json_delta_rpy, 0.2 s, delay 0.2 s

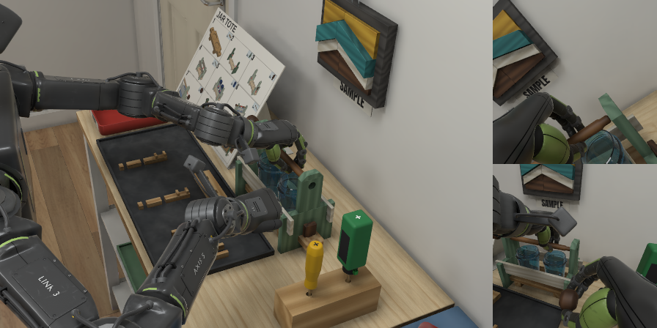R 488 -151 165, 11 58 -81, 98 9 20, 23, tips 16 27 124, 23 67 125, 6 64 125, -10 43 56, -22 42 51. L 628 -25 169, 42 5 -91, -90 -11 -42, 10, tips 15 -32 124, 24 -57 126, 6 -57 125, -10 -43 55, -22 -42 50. Base. Camera 167 -993 916, 28 77 -57, 94 -33 2

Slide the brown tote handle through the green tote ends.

{"right": {"position": {"x": 6.4, "y": -1.1, "z": -0.3}, "rotation": {"roll": -0.1, "pitch": 2.6, "yaw": -0.5}, "grip": 0.08}, "left": {"grip": 0.00}}
